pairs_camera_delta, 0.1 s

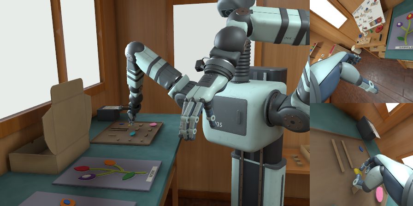R -128 122 1575, 3 97 23, -27 -22 94, 5, tips 14 25 91, 16 50 92, 5 37 57, -8 35 51. L 93 54 609, 3 98 21, 72 -17 67, 81, tips 13 10 103, 18 -89 104, 3 -89 105, -11 -90 102. Base. Camera 475, -3 -98 -21

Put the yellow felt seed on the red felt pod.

R: position x=-9 y=-5 z=-30 rotation rx=-0.3 ry=-8.9 rz=-2.0 grip=-5 thumb thumb_x=+0 thumb_y=+2 thumb_z=-1 index index_x=+0 index_y=-3 index_z=-2 middle middle_x=+0 middle_y=+0 middle_z=+0 ring ring_x=+0 ring_y=+0 ring_z=+0 | L: position x=+0 y=+0 z=+0 rotation rx=+0.0 ry=+0.0 rz=+0.1 | base forward=+0 left=+0 turn_left=+0.0
